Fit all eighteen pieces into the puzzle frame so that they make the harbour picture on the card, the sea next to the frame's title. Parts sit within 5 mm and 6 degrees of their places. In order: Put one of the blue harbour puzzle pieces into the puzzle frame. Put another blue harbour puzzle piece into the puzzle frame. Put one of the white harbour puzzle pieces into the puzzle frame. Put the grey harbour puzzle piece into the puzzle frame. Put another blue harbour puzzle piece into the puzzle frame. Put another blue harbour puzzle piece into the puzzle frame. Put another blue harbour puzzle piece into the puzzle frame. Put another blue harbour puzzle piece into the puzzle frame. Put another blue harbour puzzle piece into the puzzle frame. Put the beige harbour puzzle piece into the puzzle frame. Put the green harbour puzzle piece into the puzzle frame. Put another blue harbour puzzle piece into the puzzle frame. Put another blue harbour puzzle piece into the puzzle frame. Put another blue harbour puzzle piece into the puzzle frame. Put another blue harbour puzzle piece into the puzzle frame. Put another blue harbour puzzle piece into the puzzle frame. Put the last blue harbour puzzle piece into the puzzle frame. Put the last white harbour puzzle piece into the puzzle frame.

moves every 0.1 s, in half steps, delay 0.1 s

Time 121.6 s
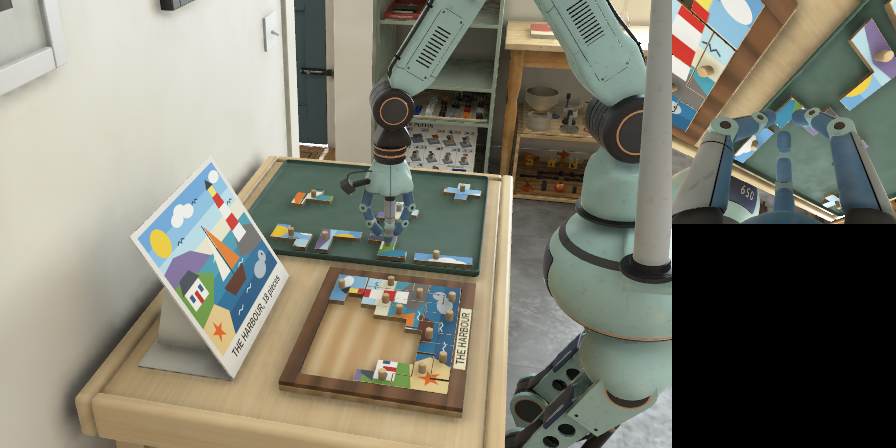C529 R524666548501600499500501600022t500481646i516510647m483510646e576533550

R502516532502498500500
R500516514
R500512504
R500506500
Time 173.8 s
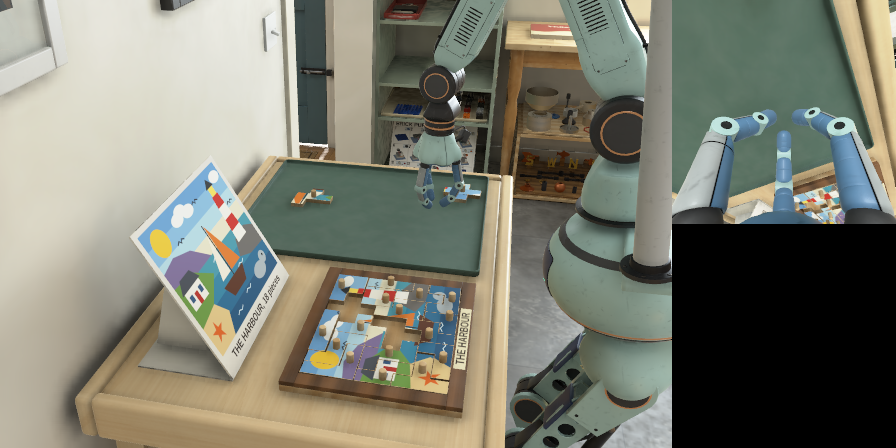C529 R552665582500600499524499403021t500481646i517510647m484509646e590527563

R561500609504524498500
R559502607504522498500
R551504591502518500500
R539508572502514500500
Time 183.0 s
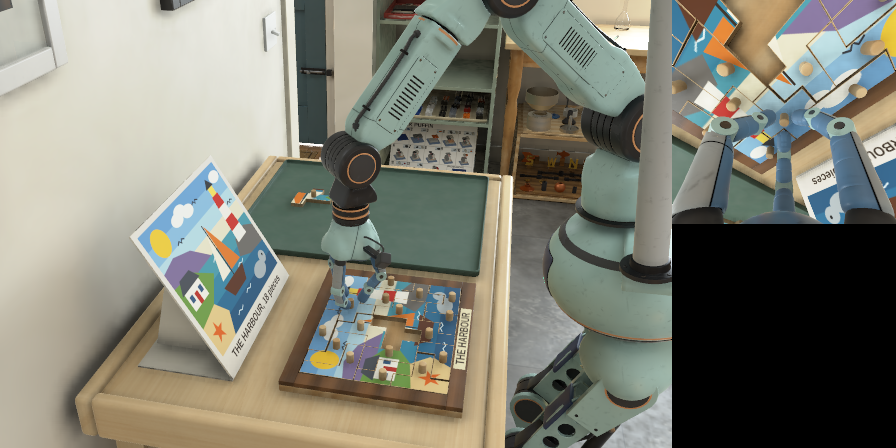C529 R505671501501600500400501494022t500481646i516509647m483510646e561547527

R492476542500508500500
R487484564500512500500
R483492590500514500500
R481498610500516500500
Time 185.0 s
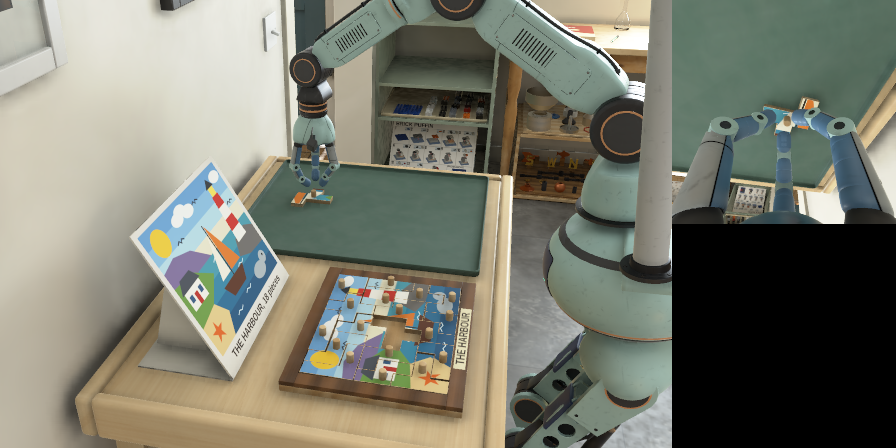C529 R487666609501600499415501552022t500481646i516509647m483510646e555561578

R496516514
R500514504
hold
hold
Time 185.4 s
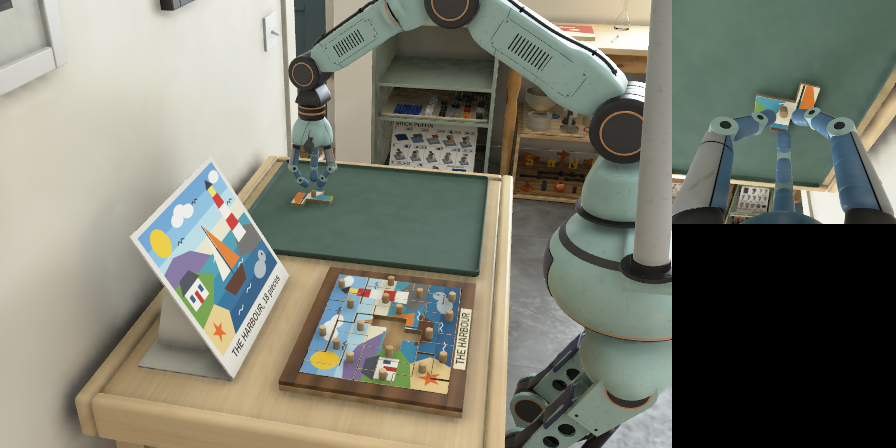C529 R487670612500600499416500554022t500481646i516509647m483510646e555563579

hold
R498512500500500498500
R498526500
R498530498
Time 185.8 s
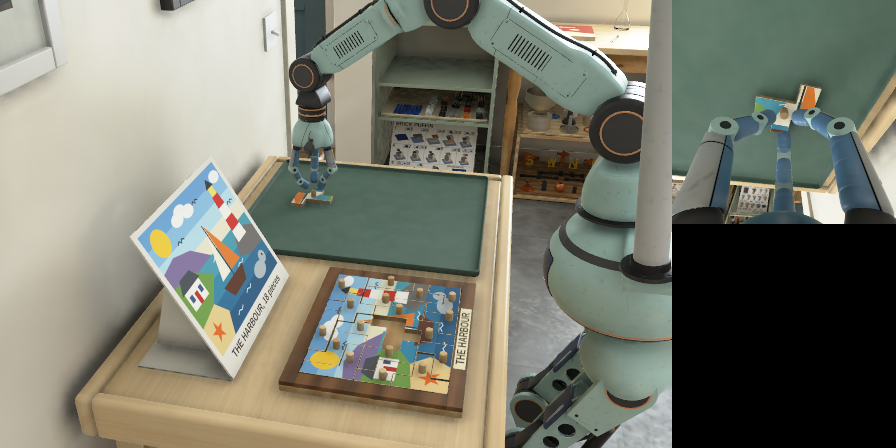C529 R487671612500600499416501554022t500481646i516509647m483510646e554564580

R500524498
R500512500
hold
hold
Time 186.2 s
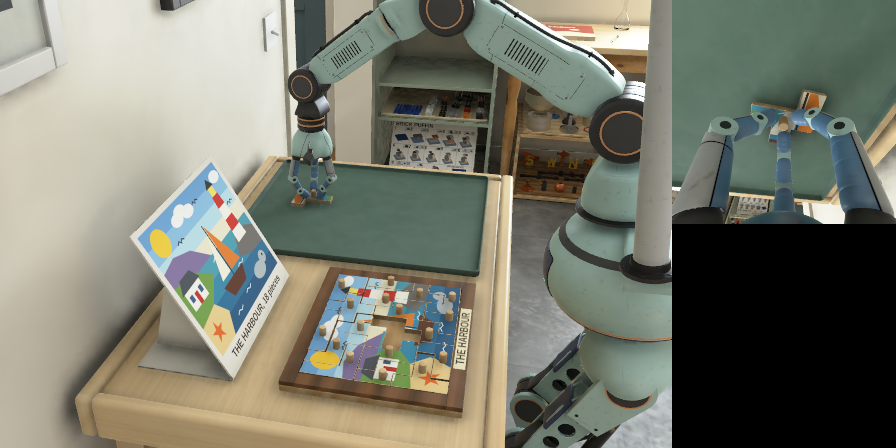C529 R486676612501600499416501554022t500481646i516509647m483510646e553567580

Rt500504500i496498500m504498500
hold
Rt500504500i496498500
Rt500504500i496497500m504498500
Rt500504500i496497500m504498500
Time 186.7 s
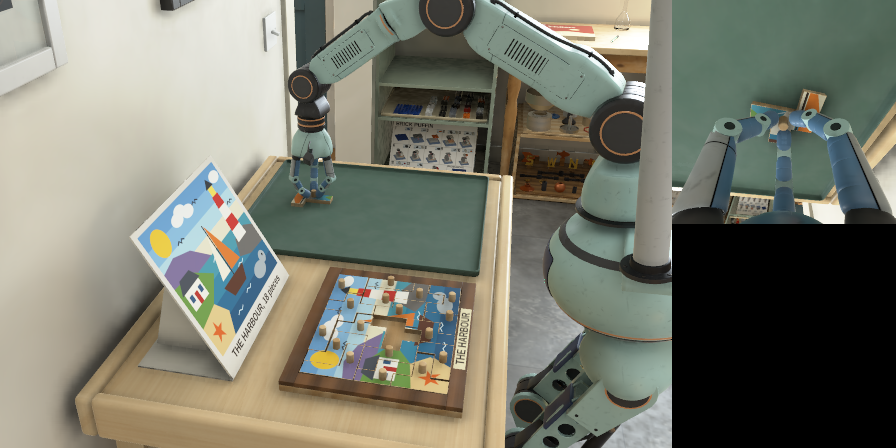C529 R486676612501600499416501554015t500485646i513508647m486508646e553567580

Rt500504500i496497500m504498500
Rt500499500i497499500m502499500
Rt500503498i495498497m504497497
Rt500506496i491495494m508495495
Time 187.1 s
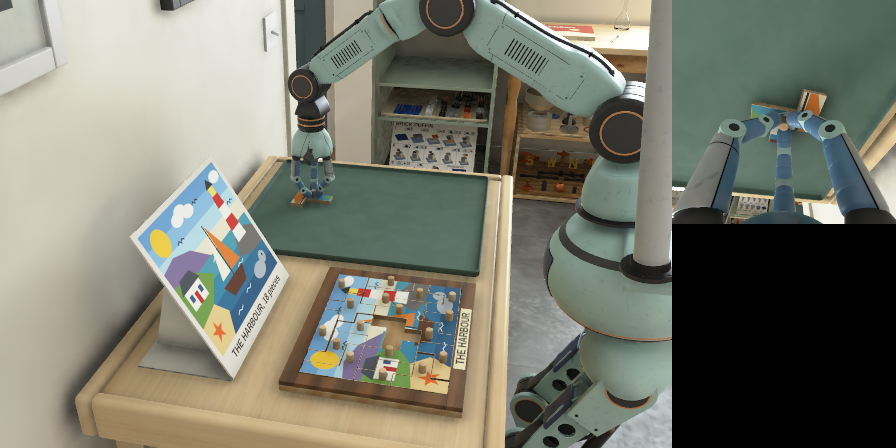C529 R486676612501600499416501554009t500487647i510506647m489506647e553566580

Rt500509496i489494493m511494494
hold
hold
R500484500m510494494
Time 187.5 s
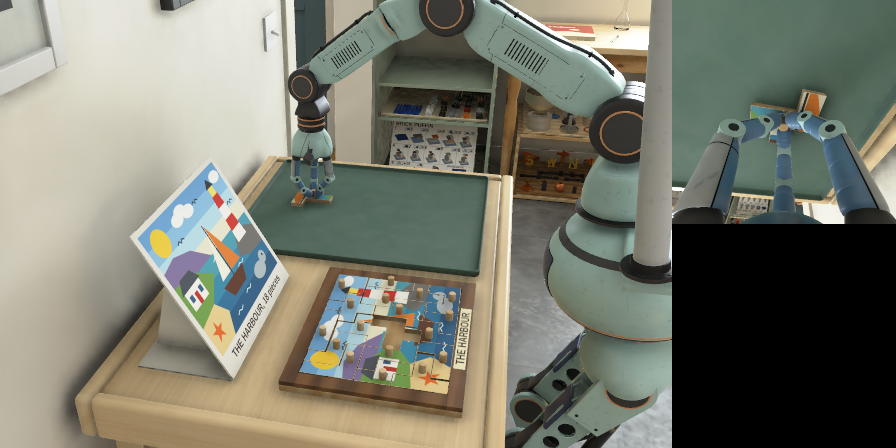C529 R486676612501600499416501554007t500488646i509505646m490506646e553567580

R500468498
R504458490502504500500
R508458476502508500500
R511462454502516502500
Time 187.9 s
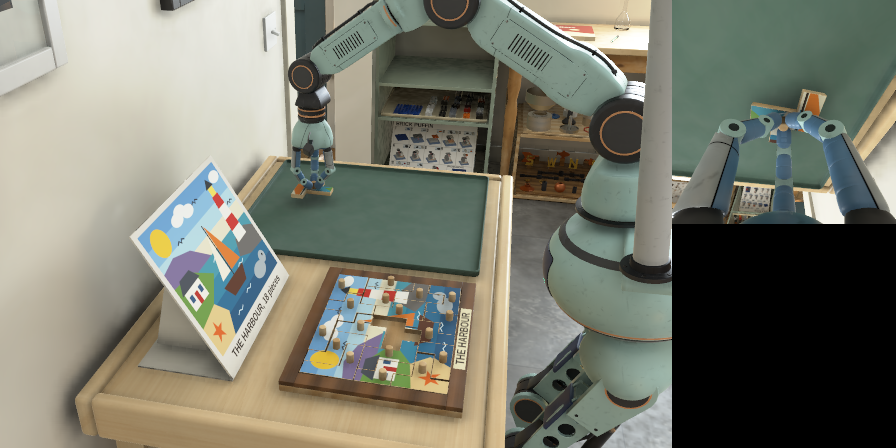C529 R487669610501600500417501556007t500488646i509505646m490506646e554563579

R519470432502524502500
R527482406500532500500
R531494386500538500500
R533500378500542500500
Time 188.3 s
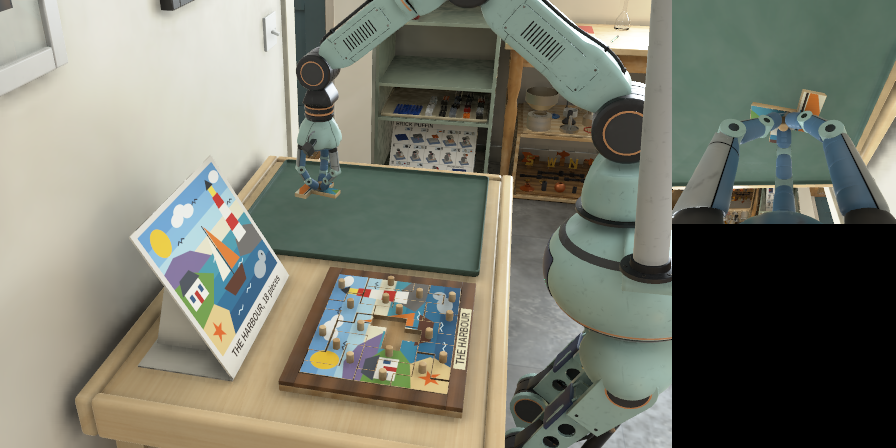C529 R492664593500600501430499571007t500488646i509505646m490506646e559552570

R535500378498542500500
R535500380498542500500
R535500380498542500500
R535500376498544498500
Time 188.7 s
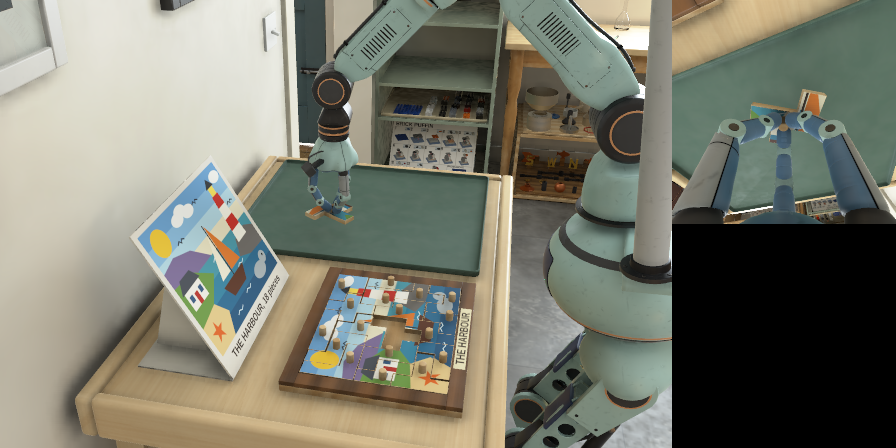C529 R499664566500600502456498590007t500488646i509505646m490506646e563544558

R535500376498544498500
R535500378498542500500
R535500378498542500500
R535500380498542500500
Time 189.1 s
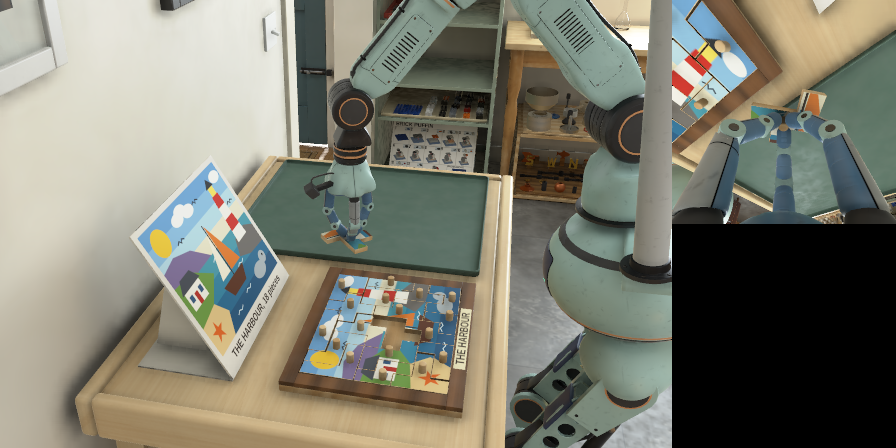C529 R507664539501600502487498599007t500488646i509505646m490506646e567539546

R533500380496542500500
R533500378496542500500
R533500378498544500500
R535500378498544500500
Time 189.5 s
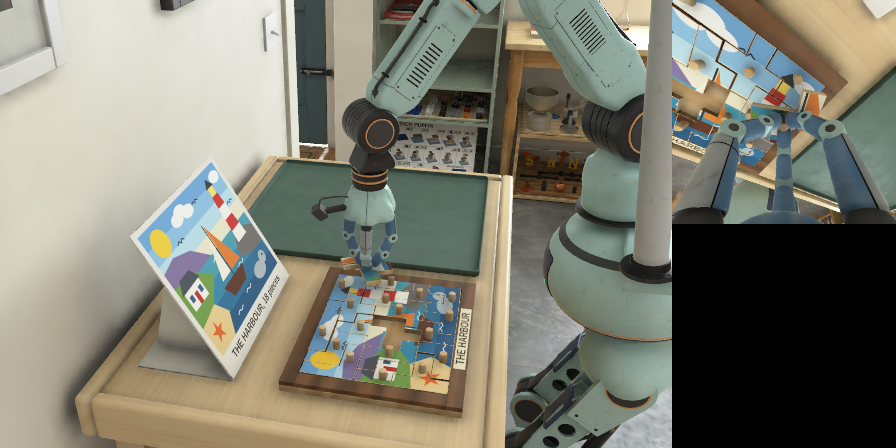C529 R515664509501600501523499597007t500488646i509505646m490506646e570538532

R535500380498542500500
R529502398498536498500
R521506420498528498500
R513512448498518500500
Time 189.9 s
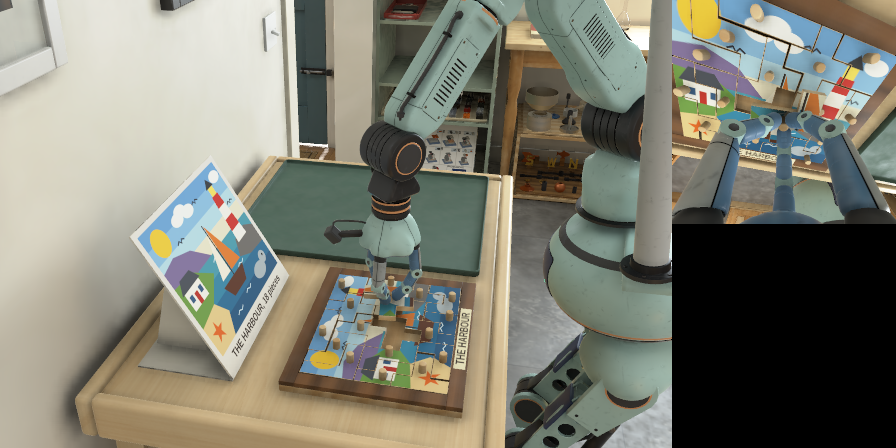C529 R521664489501600501546498589007t500488646i509505646m490506646e571539523

R508516470498512500500
R504518486
R502522496
R500520500
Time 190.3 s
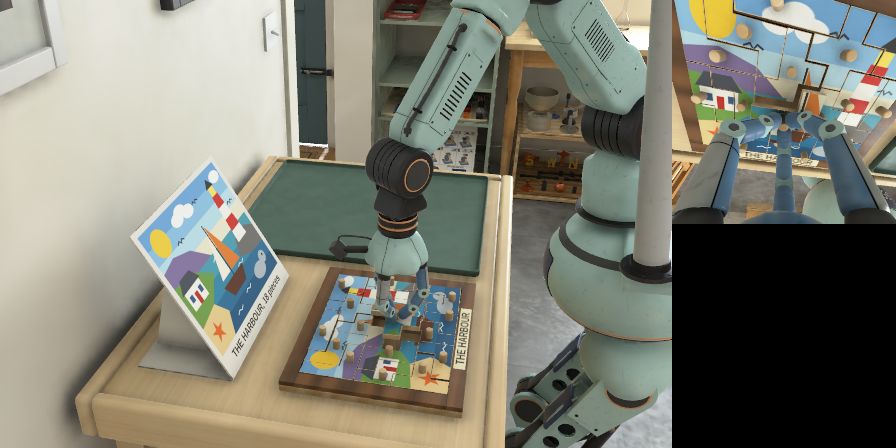C529 R522668482501600501552499585007t500488646i509505646m490506646e570541518

R500516500
hold
Ri491494495
hold
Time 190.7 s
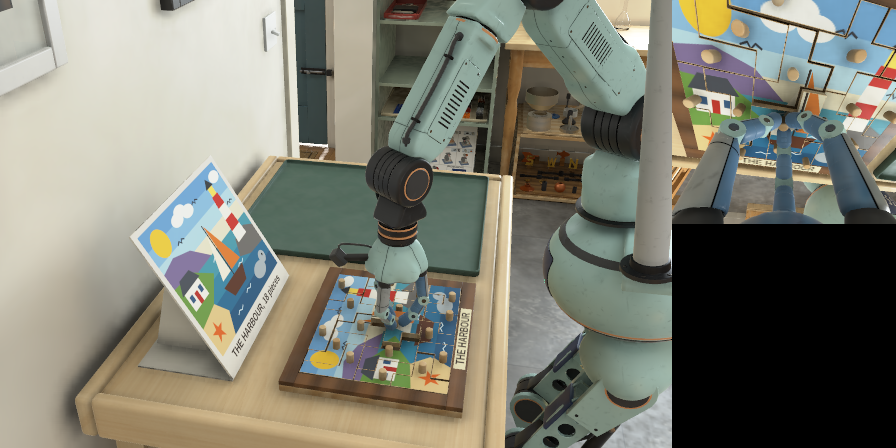C529 R522670482501600500552499585007t500488646i509505646m490506646e569543517

hold
R500502502498502502500
R500504502498504502500
R500506502
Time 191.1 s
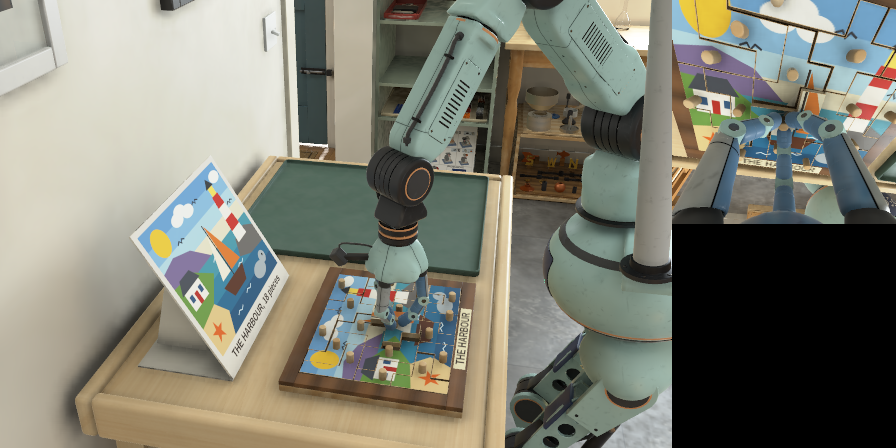C529 R522671483500600499553500585007t500488646i510505646m490506646e569543518

R498510502
R498512500
R500510500
R500508500
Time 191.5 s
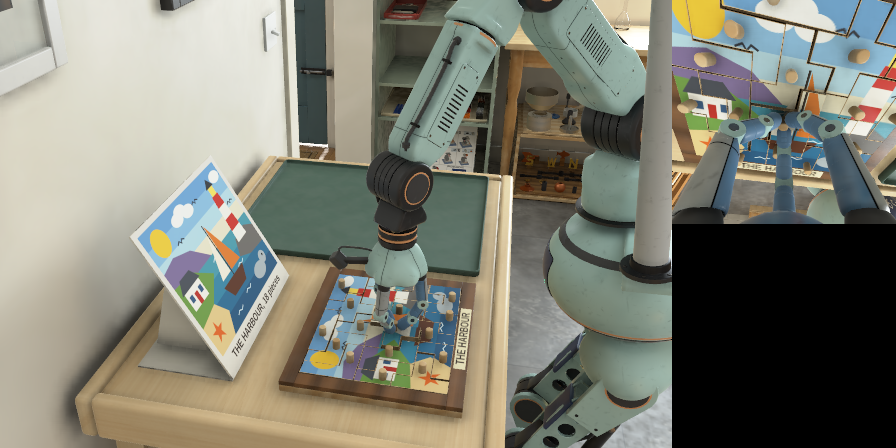C529 R522673483501600499554500584007t500488646i510505646m490506646e568544517

R500506500
hold
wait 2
Rt500504498i495498497m505497497
Rt500501500i499500500m501500500
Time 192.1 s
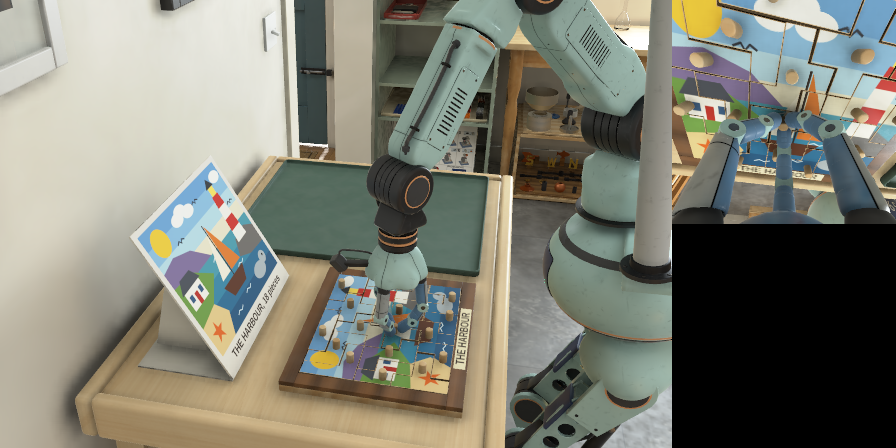C529 R522674483500600499554500584007t500488646i510505646m490506646e567544517

Rt500498500i502501500m498501500
Rt500496500i504502500m496502500
Rt500494500i506503500m495503500
Rt500495500i505503500
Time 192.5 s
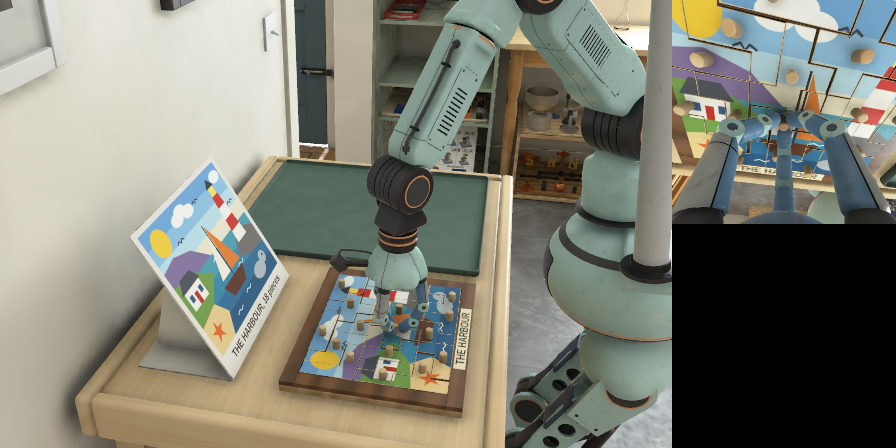C529 R522674483500600499554500584011t500486646i512506647m488507646e567544517

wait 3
Ri500501500
hold
hold
R500484502
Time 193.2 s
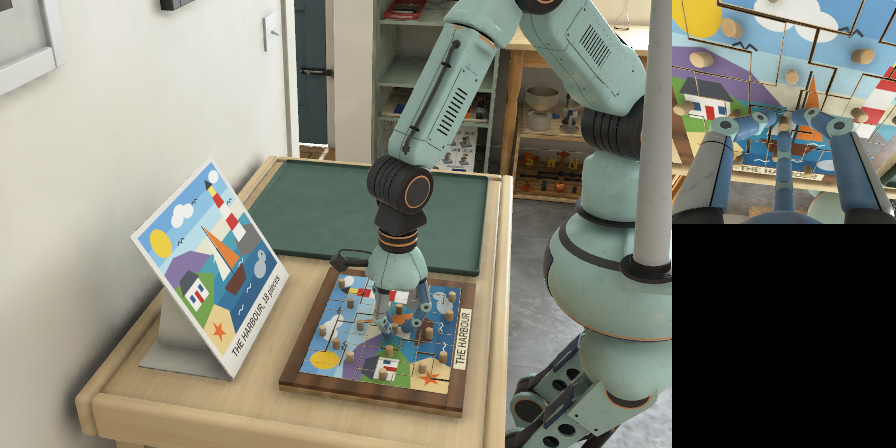C529 R522674483500600499554500584022t500481646i516509647m484510647e567544517

R500468502t500494500i505503500m494503500
R500466508t500482500i516509500m484509500
R498470518t500475500i522513500m478512500
R496464534i518510500
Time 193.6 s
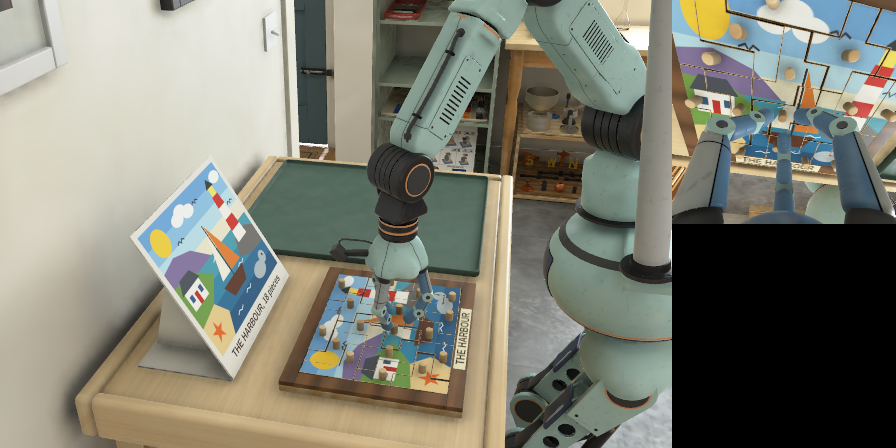C529 R522669484500600499554500584034t500474647i521512647m479513647e570542519

R495454552
R495450574
R493448588
R493448594
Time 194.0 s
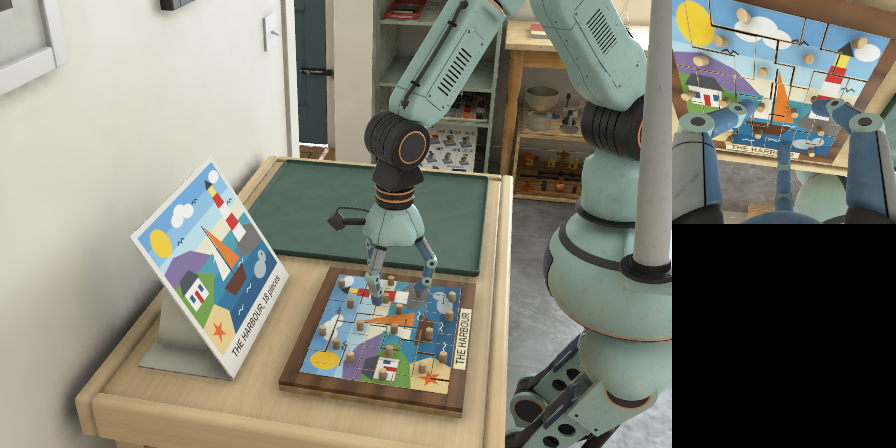C529 R521659495500600499554501584073t500455646i538522647m461522647e575535527

R493448594
R493450594
R493450594
R493450594
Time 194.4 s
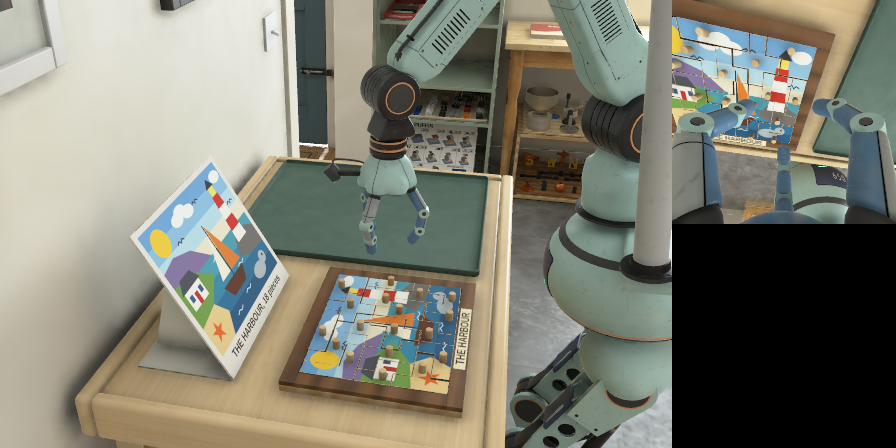C529 R519646518500600498554501584074t500455646i539522647m461522647e585528541

R493452590
R493458578
R495470562
R494486540
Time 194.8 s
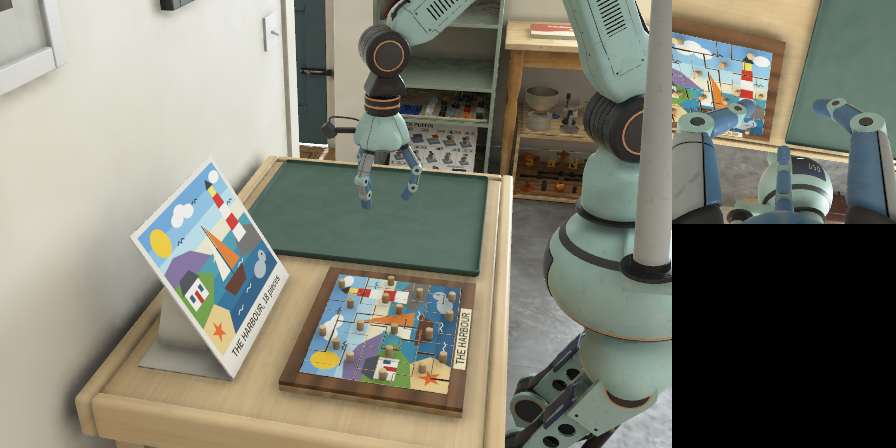C529 R518637536500600498554501584074t500455646i539522647m461522647e590525547

R496496524
R498500512
hold
R500500500502502500500
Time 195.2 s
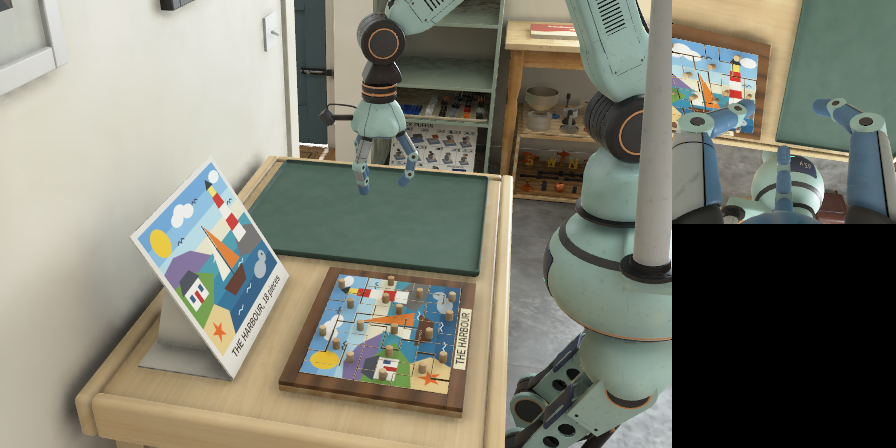C529 R518636541500600499554501584074t500455646i539522647m461522647e590525547

hold
hold
hold
hold
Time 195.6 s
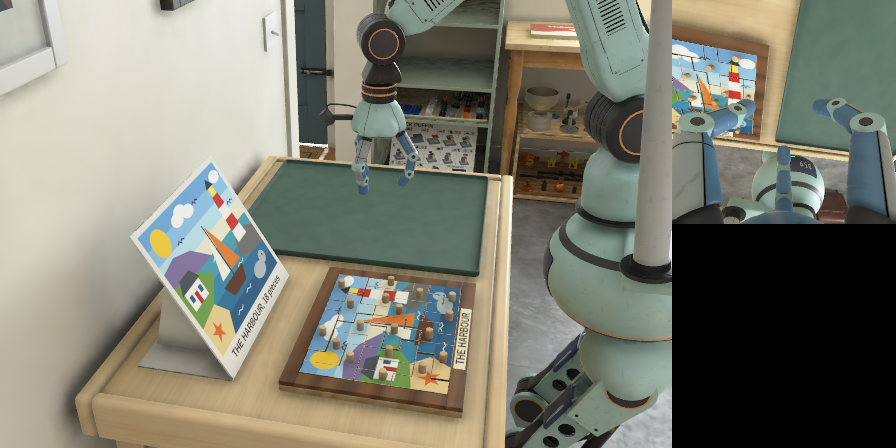C529 R518636541500600499554500584074t500455646i539522647m461522647e590525547

hold
hold
hold
hold
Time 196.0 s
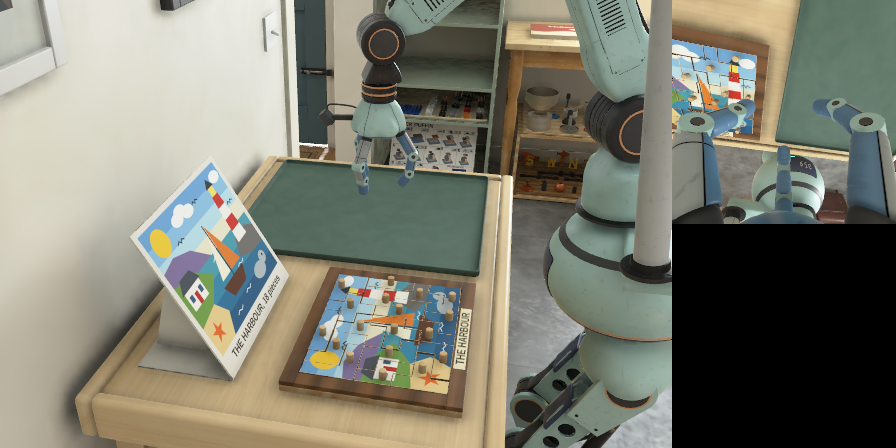C529 R518636541500600499554500584074t500455646i539522647m461522647e590525547

hold
hold
hold
hold
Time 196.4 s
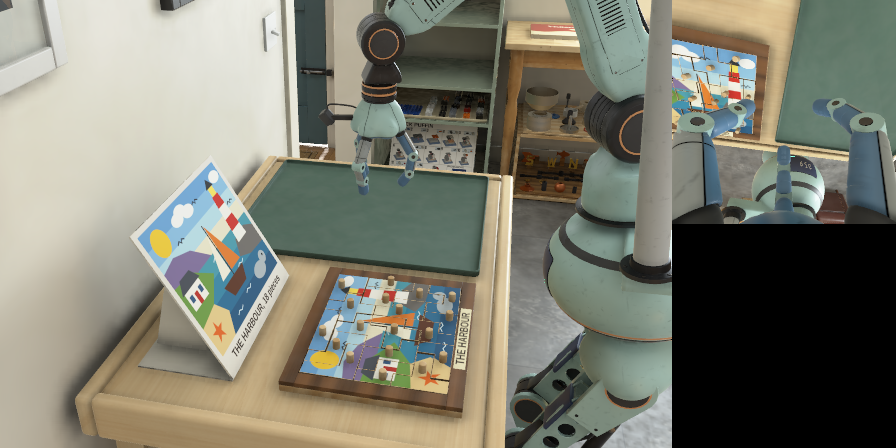C529 R518636541500600499554500584074t500455646i539522647m461522647e590525547

done
